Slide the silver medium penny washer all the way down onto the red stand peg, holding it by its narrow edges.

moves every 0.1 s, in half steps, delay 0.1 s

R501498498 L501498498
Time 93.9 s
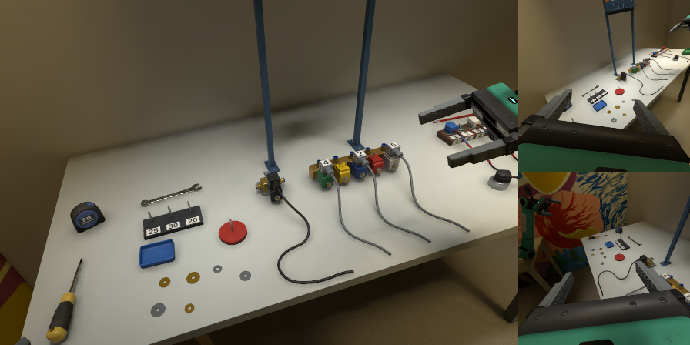C539 R564585368405533500499497600110e661631319 L419578296532521592584538462110e432645205

R487504497501500498500
R461512497501498496500
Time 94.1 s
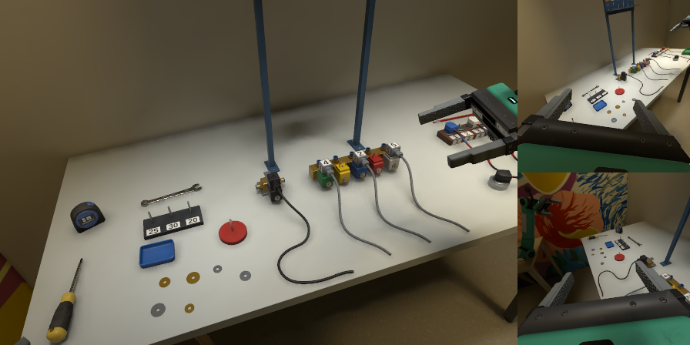C539 R564585368406533500499497600110e661631319 L419578296532521592584538462110e432645205

R433522494499498492500
R410530493499498489500
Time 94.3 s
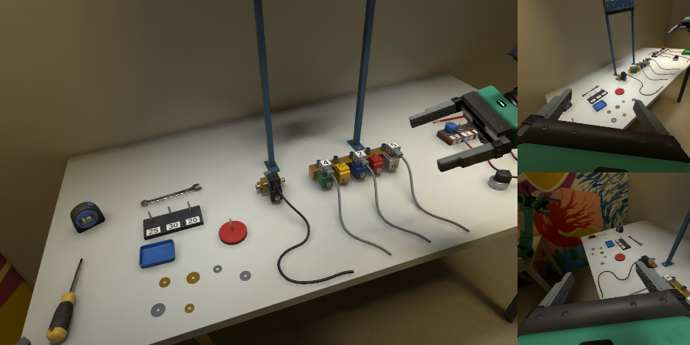C539 R558587367406535499498497600110e659631320 L419578296532521592584538462110e432645205

R397534493500496487500
R394538493501496486500e424500533
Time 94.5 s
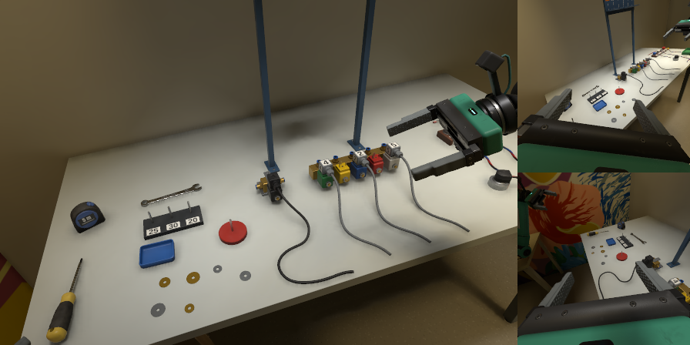C539 R548590366408539498497497600110e654631323 L419578297532521592584538462110e432645205

R395540491500496487500e419500529
R397540493500496487500e420498525
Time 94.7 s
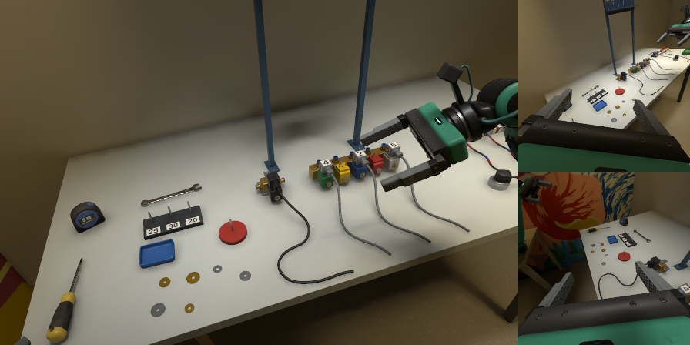C539 R536595366410544497495497600110e646631327 L419578297532521592584538462110e432645205

R397542493500496487500e418494523
R397544493501498486460e418492521 L503498497
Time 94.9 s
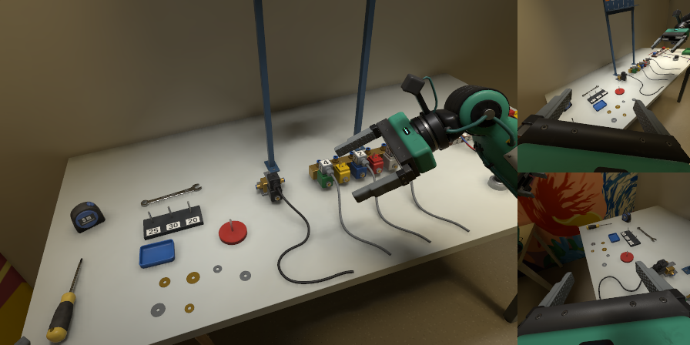C539 R525599365412548495493498600110e638630329 L419578297532521592584538462110e432645205

R398546491501498486460e419492516
R400548492500496487460e417492512
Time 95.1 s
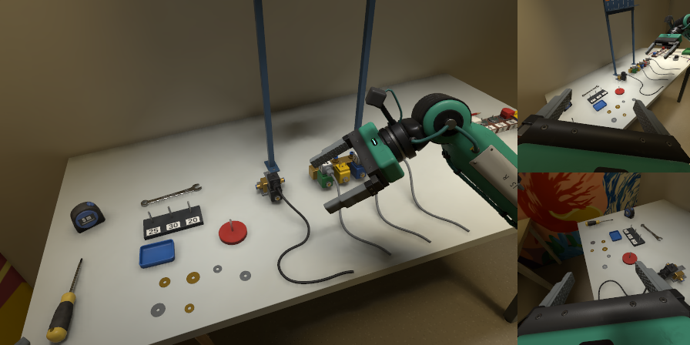C539 R514604364415553494492498600097e629630331 L419578296532521592584538462110e432645205

R401552494499496486460e416492508
R406556495500498487467
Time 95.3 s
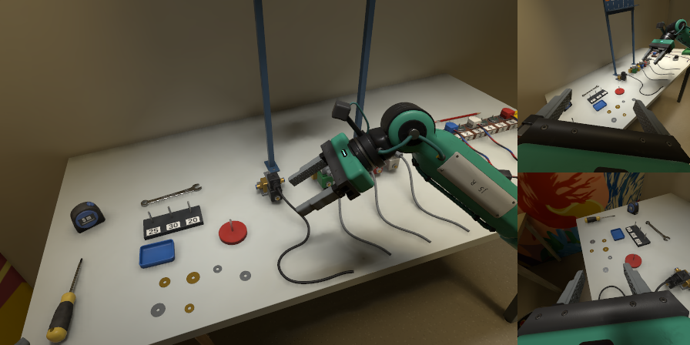C539 R503610363418557493490498599058e621629333 L419578296532521592584538462110e432645205

R409562495500498487500
R411568494500496487500
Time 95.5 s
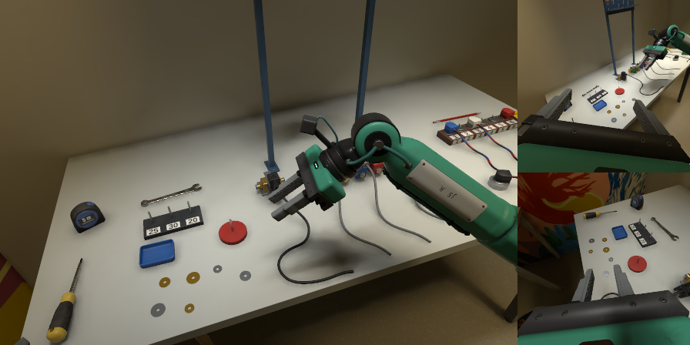C539 R493616362421561492489499599036e612628333 L419578296532521592584538462110e432645205

R424570494500496487500
R444570495502498488500
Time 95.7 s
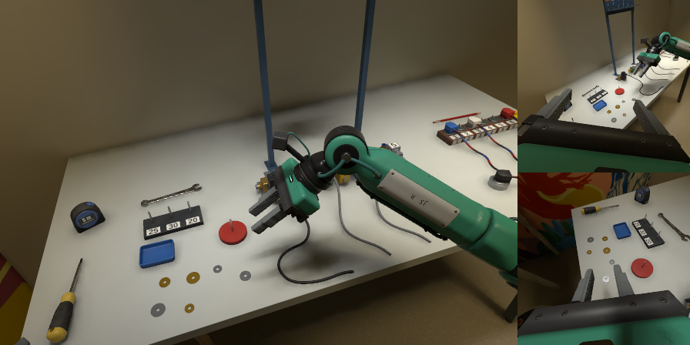C539 R484623362424565490487500599036e604627333 L419578296532521592584538462110e432645205

R466562498502498491500
R483550499501498493500
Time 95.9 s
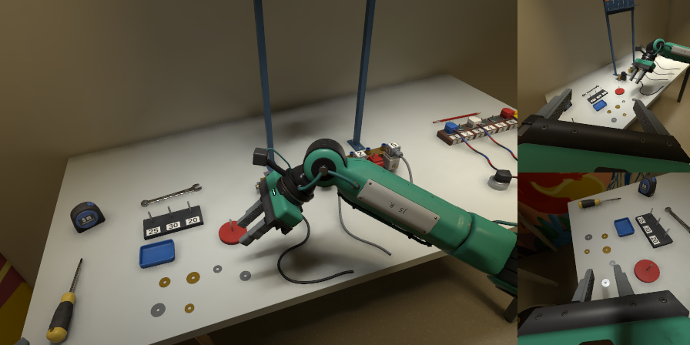C539 R478631361427568490486500599036e599626332 L419578296532521592584538462110e432645205

R496530499
R501512498
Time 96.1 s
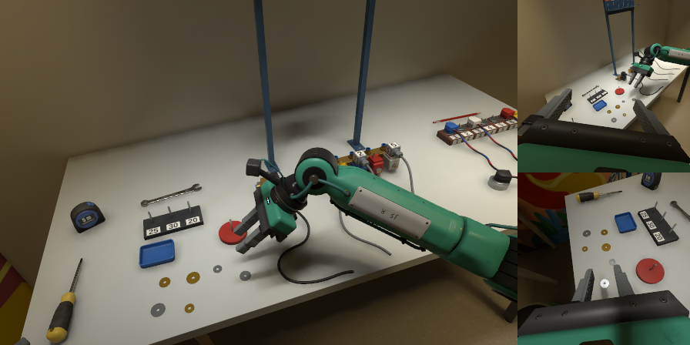C539 R477636361429569489485500599036e596627331 L419578296532521592584538462110e432645205

hold
hold
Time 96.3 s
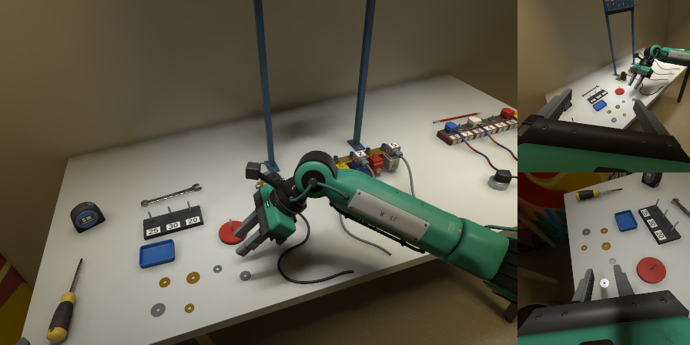C539 R477637361429569489485500599036e596627330 L419578296532521592584538462110e432645205

hold
hold
R504496498
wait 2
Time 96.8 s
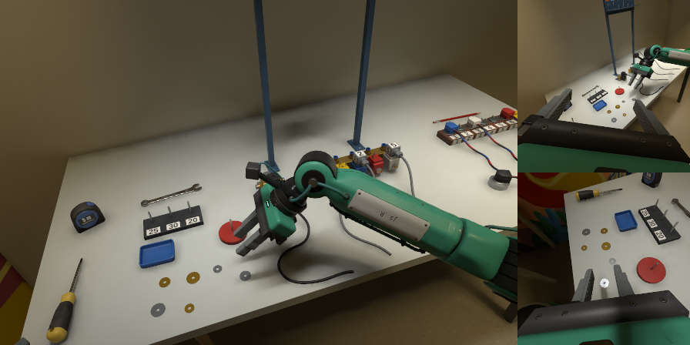C539 R477637361429569489485500599036e596627330 L419578296532521592584538462110e432645205

R504502498
R501522493e495516488
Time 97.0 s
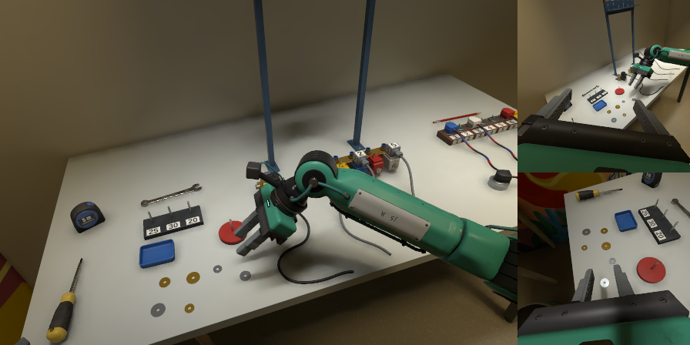C539 R477636361429569489485500599036e597627331 L419578296532521592584538462110e432645205

R497548487
R496572486
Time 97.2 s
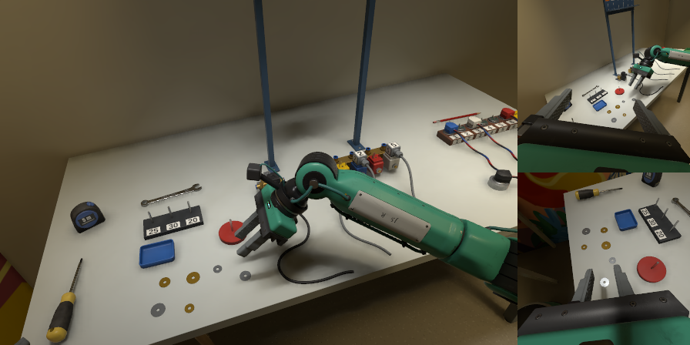C539 R477638361429569489485500599036e597629330 L419578296532521592584538462110e432645205

R499580489500502500500
R501566493
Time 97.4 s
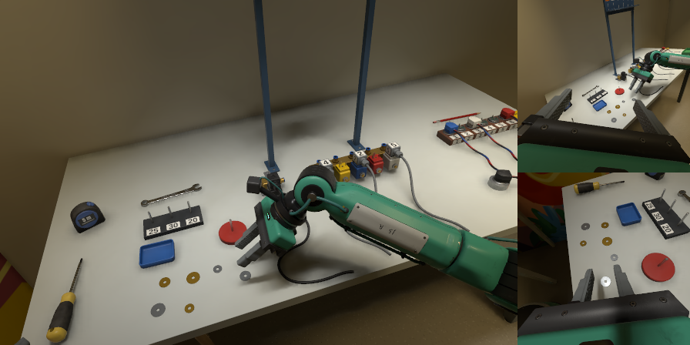C539 R476646359429569489485500599036e597632327 L419578296533521592584538462110e432645205

R501540496
R501516498
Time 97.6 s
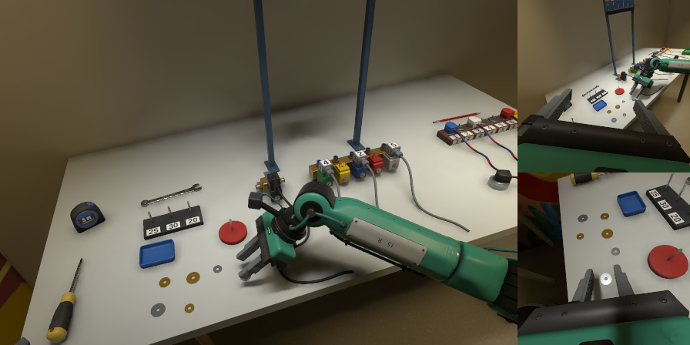C539 R476654358429569490486500599036e597635325 L419578296532521592584538462110e432645205

hold
hold
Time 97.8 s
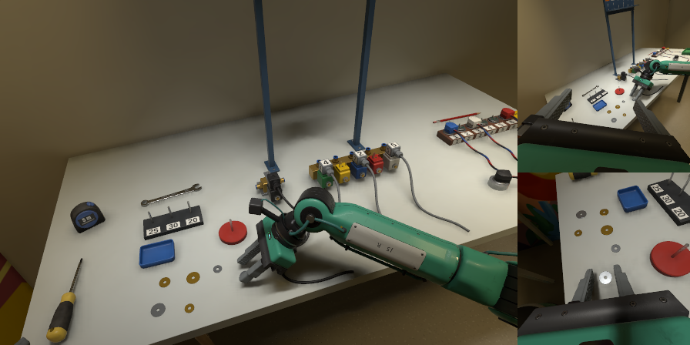C539 R476656358429569490486500599036e598636324 L419578296532521592584538462110e432645205

hold
R501502498
R501504498
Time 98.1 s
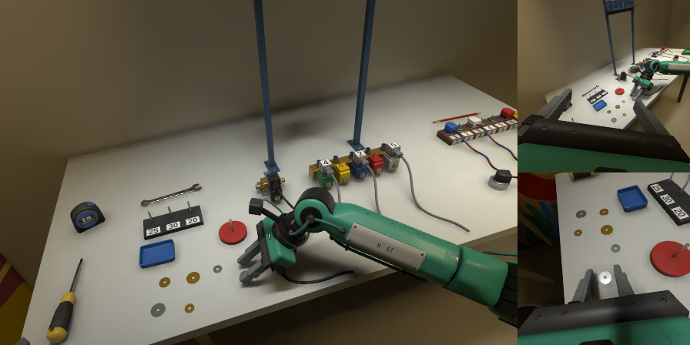C539 R476656358429569490486500599036e598636324 L419578296532521592584538462110e432645205

R501506498
R501506498
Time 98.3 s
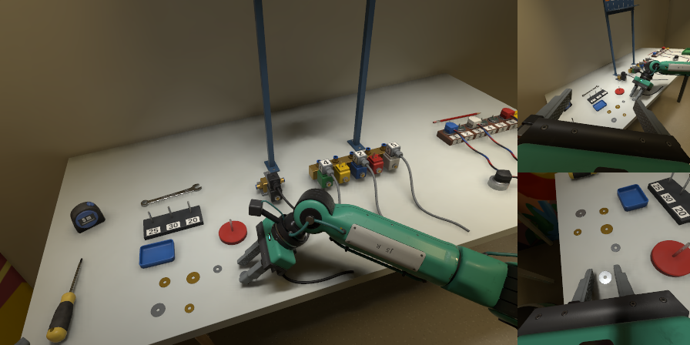C539 R476657358429569490486500599036e597636324 L419578296532521592584538462110e432645205

R503506497
R504506498
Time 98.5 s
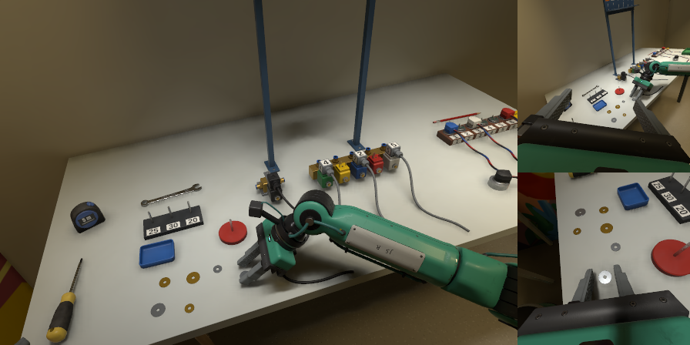C539 R476658358429569490486500599036e597636324 L419578296532521592584538462110e432645205

R503504500
R503502500
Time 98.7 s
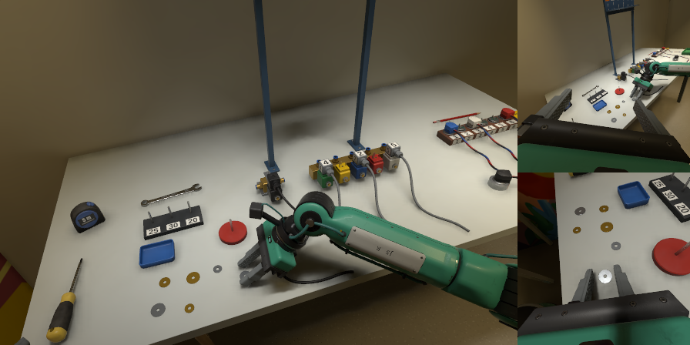C539 R476659358429570490486500599036e598637324 L419578296532521592584538462110e432645205

R501502498
hold
R501498498
hold
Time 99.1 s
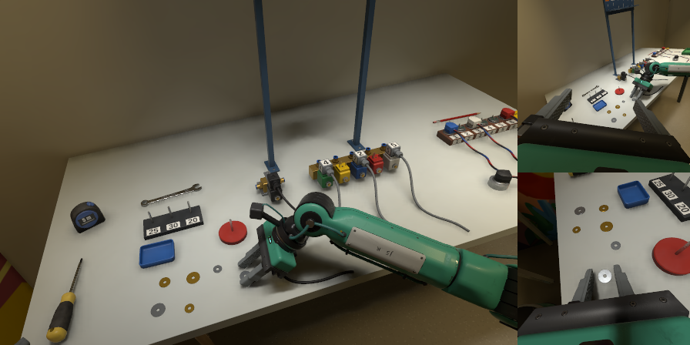C539 R476659358429569490486500599036e598637324 L419578296532521592584538462110e432645205

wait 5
R501498498500500500494
hold
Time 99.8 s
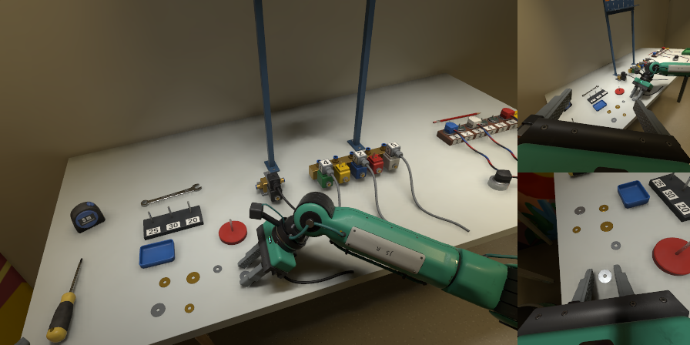C539 R476659358429570490486500599036e598637324 L419578296532521592584538462110e432645205

R500498500500500500494
R503498500500500500494
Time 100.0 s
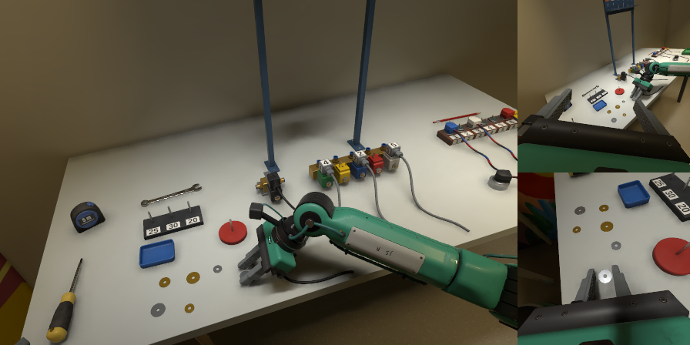C539 R476659358429570490486500599030e597637324 L419578296532521592584538462110e432645205

R503498500500500500494
hold
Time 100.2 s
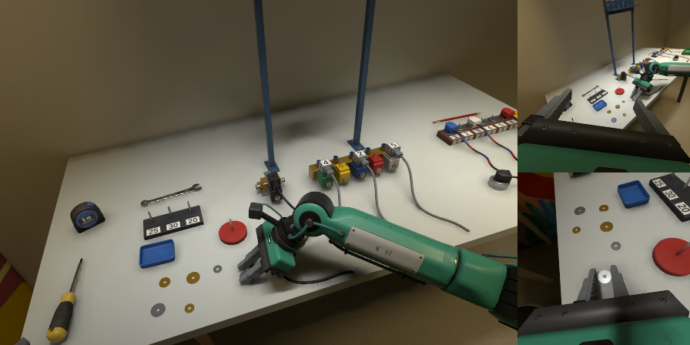C539 R476659358429570490486500599025e597636324 L419578296532521592584538462110e432645205

R501496498
R502486501500504500494
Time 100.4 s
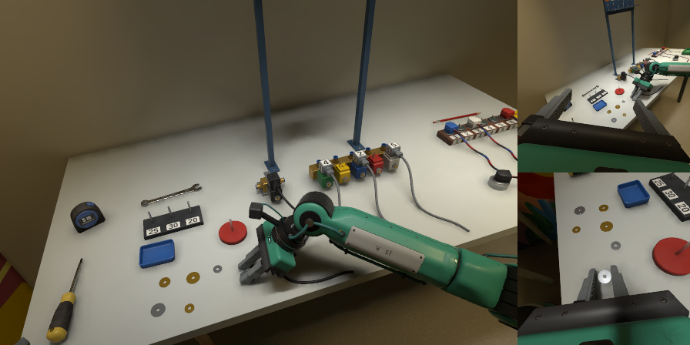C539 R476659358429570490486500599025e597636324 L419578296532521592584538462110e432645205

R502470504500510500500
R500452516500518500500
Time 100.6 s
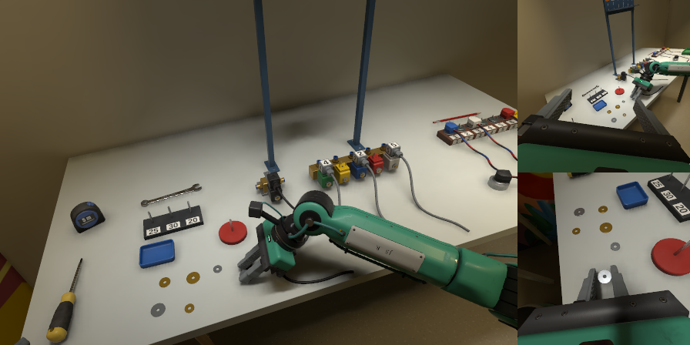C539 R476657359429570491488500599025e597636324 L419578296532521592584538462110e432645205

R498442527499524502500
R497440544499526502500
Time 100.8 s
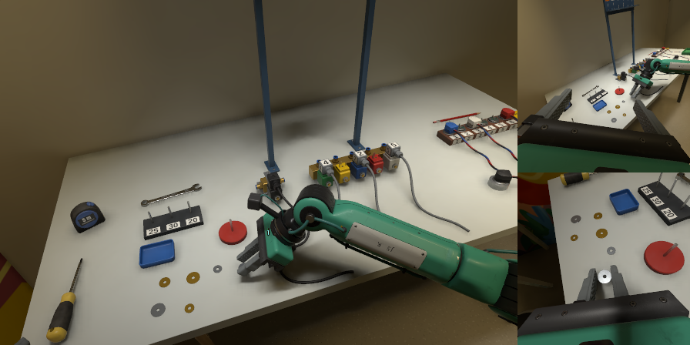C539 R475652361429570496495501600025e598635325 L419578296533521592584538462110e432645205

R496446559502528501500
R494458570502530501500
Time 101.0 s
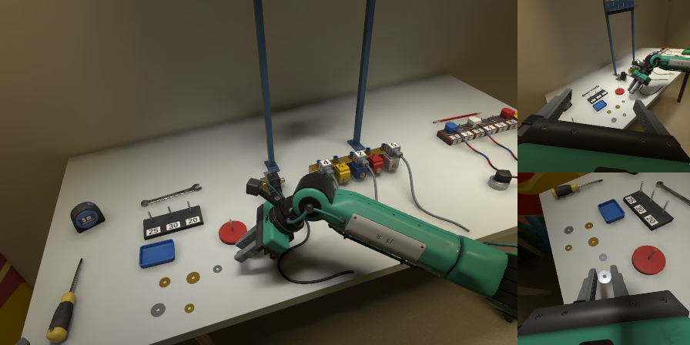C539 R475646366428570503505501600024e597633327 L419578296532521592584538462110e432645205

R494472576500530500500
R496484574500528500500
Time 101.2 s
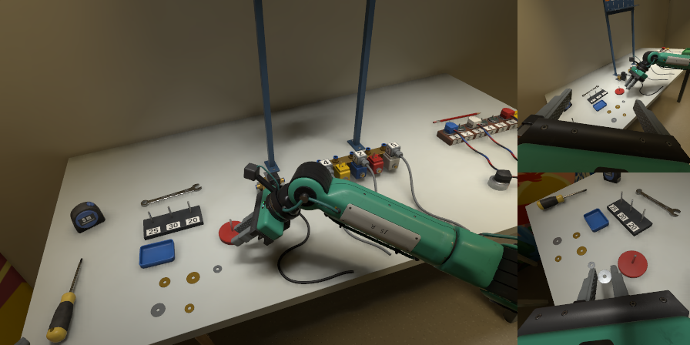C539 R474643374429569511516501599024e595629329 L419578296532521592584538462110e432645205

R496496564502526501500
R497504547502520501500e474492497
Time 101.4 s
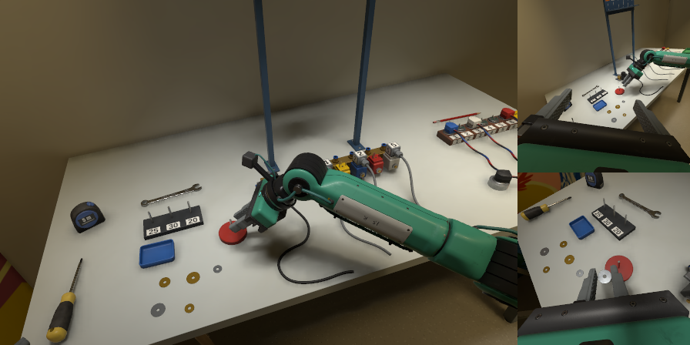C539 R473641382430570518526501597024e592626330 L419578296532521592584538462110e432645205

R500508531500512500500
R501506514501506498500
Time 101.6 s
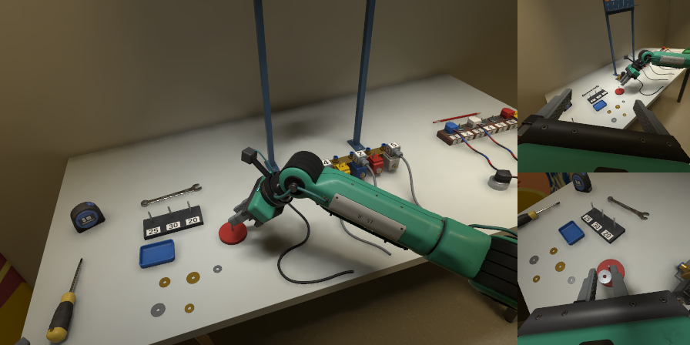C539 R472642386432569522532501595024e590625330 L419578296532521592584538462110e432645205

hold
hold
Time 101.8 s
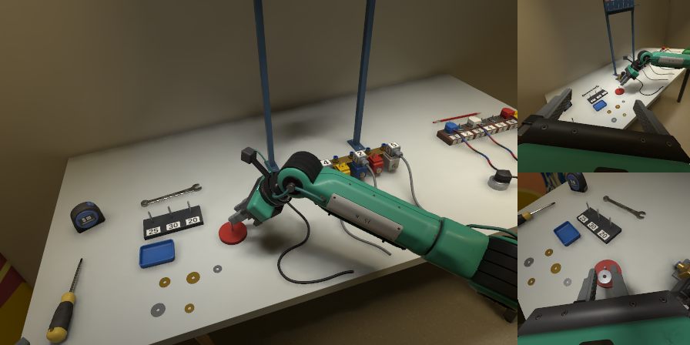C539 R472643388432570524533500594024e589625329 L419578296532521592584538462110e432645205

hold
R488500505
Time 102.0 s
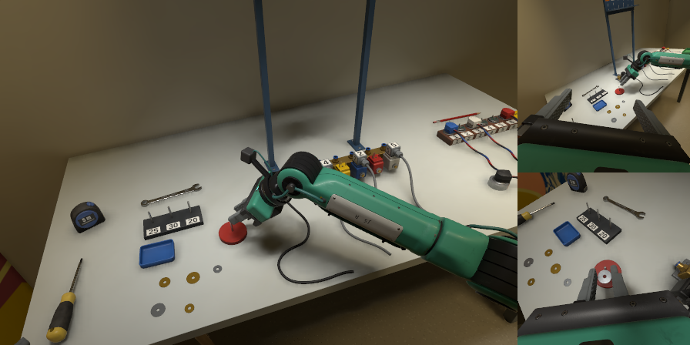C539 R472643388432570524533500594024e588625329 L419578296532521592584538462110e432645205

R475504511
R477506509
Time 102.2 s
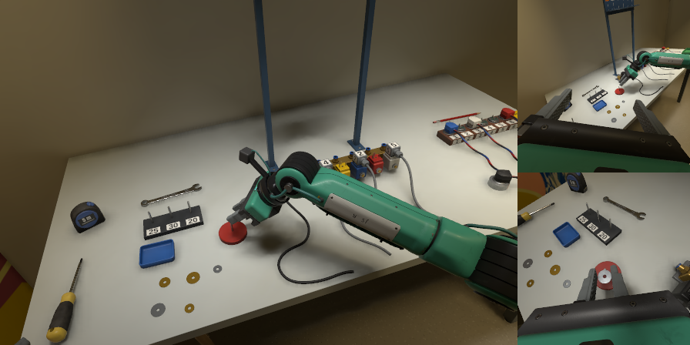C539 R470643388432570524533500594024e587624329 L419578296532521592584538462110e432645205

R488508505
R497504503
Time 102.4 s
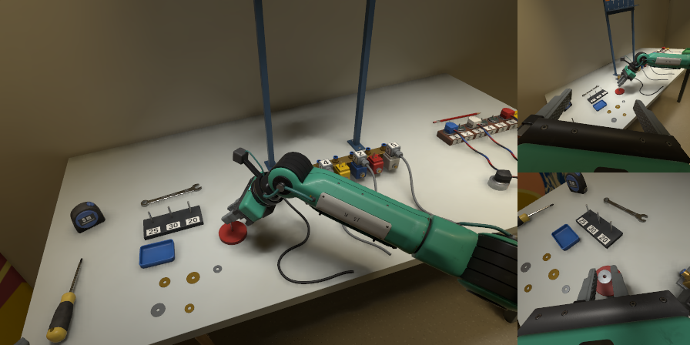C539 R468645389433570524533500594024e584623329 L419578296532521592584538462110e432645205

hold
hold
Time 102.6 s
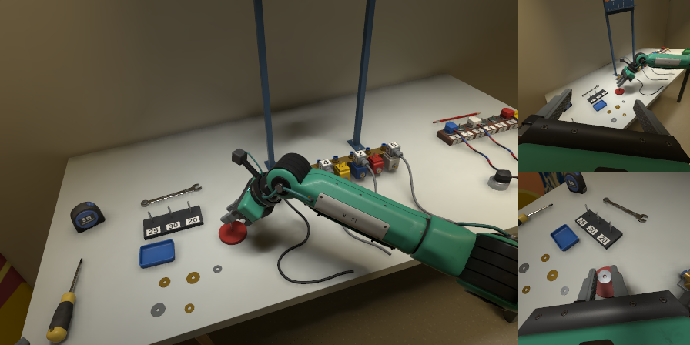C539 R467645390432570524533500594024e583622329 L419578296533521592584538462110e432645205

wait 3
R503500497
R501502498
R503504500
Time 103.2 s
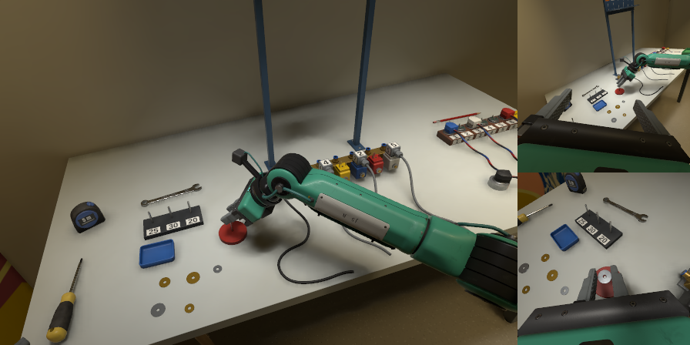C539 R467645390432570524533500594024e583622329 L419578296532521592584538462110e432645205

R503504500
R504506498
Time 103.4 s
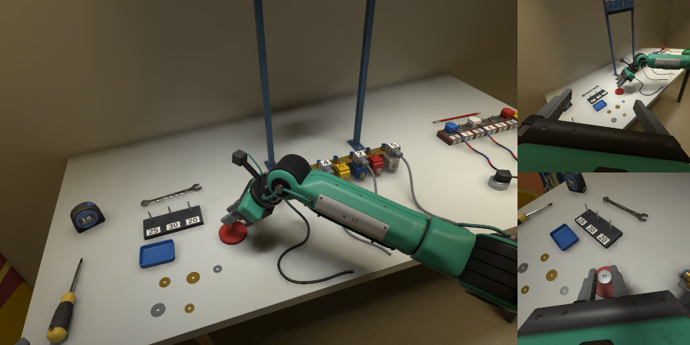C539 R467646390432570524533500594024e583623329 L419578296532521592584538462110e432645205

R503506497
R501508498
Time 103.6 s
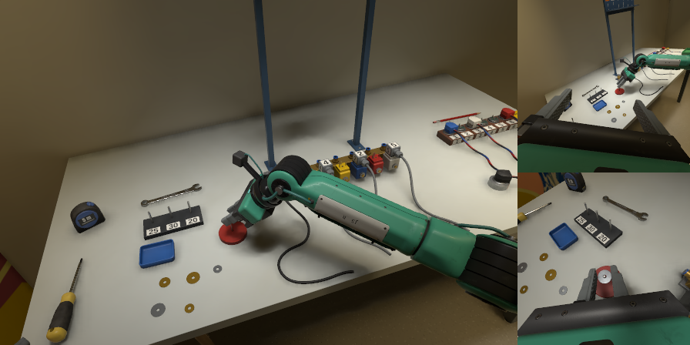C539 R468647390432570524533500594024e583623329 L419578296532521592584538462110e432645205

R501508498
R501508498
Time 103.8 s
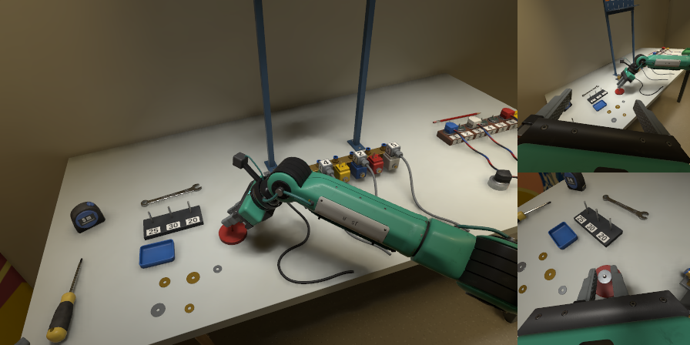C539 R468648390432570524533500594024e583623328 L419578296532521592584538462110e432645205

R503508500
R504508498
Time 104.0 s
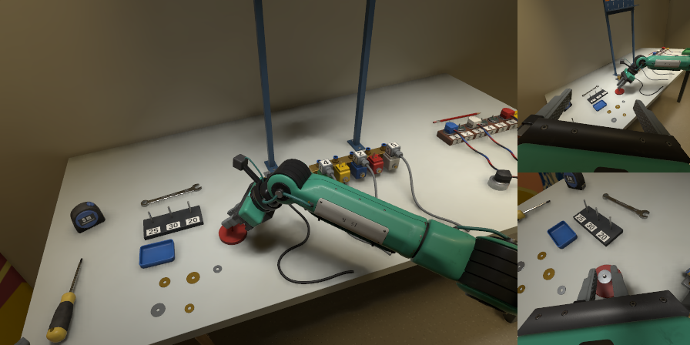C539 R467649390432570524533500594024e583624328 L419578296532521592584538462110e432645205

R503508497
R501508498
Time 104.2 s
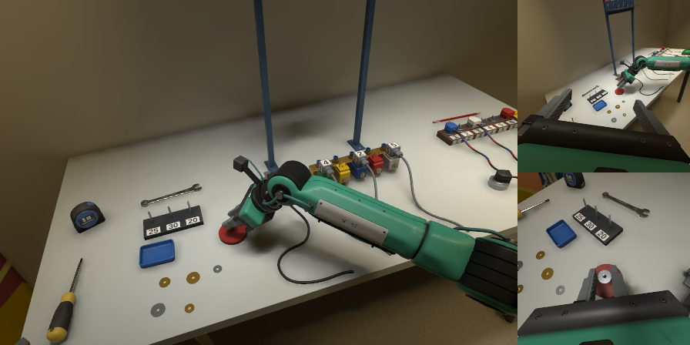C539 R468650390432570524533500594024e583624328 L419578296532521592584538462110e432645205

R503506500
R503506500
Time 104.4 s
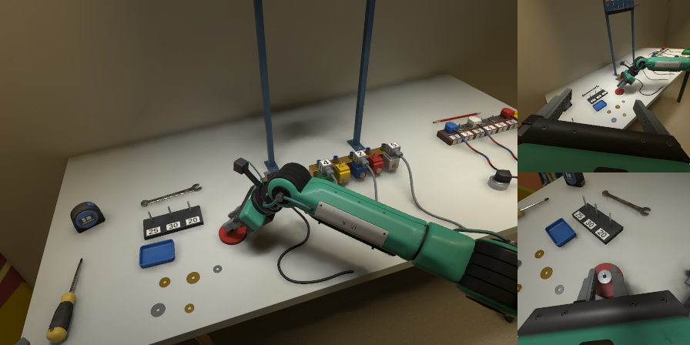C539 R467651390432570524533500594024e583624328 L419578296532521592584538462110e432645205

R501506498
R501508498
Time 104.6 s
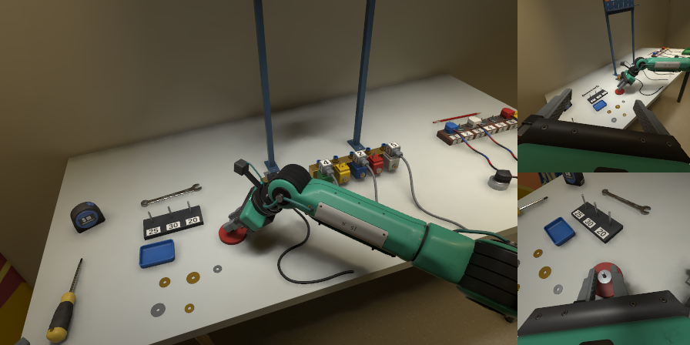C539 R468652390433570524533500594024e583625328 L419578296532521592584538462110e432645205

R501508498
R504508498
